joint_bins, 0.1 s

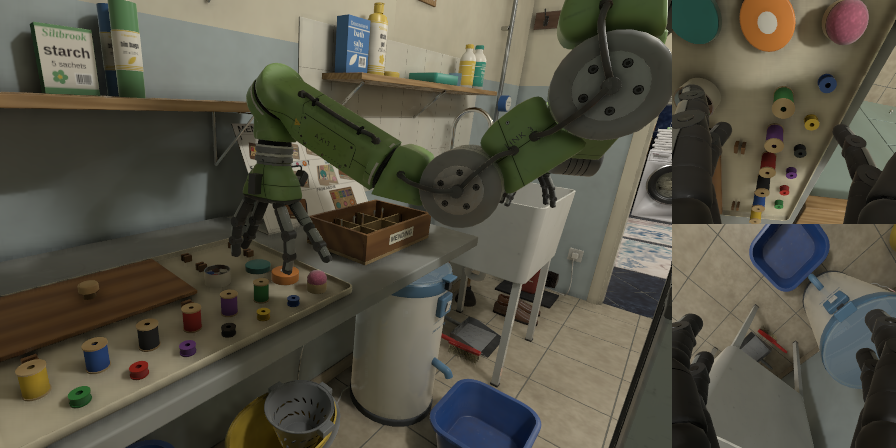R joints 61 2 37 71 125 142 17, 292 -584 61, 0 0 -100, 68 73 0, 126, tips 18 -74 147, 18 74 147, -18 74 147, -18 -74 147. L joints 15 -13 47 81 110 153 108, 442 318 85, -2 9 -100, -98 -18 0, 126, tips 18 103 129, 18 -73 149, -18 -56 151, -18 55 151. Torso joints 815. Base. Camera -33 688 331, 63 -71 -31, -74 -67 5

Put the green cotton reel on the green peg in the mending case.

128 128 128 128 128 128 128 255 128 128 128 128 128 128 128 128 128 128 128 128 128 128 128 128 128 128 128 184 128 109 137 128 168 121 128 163 116 128 94 115 128 128 128 128
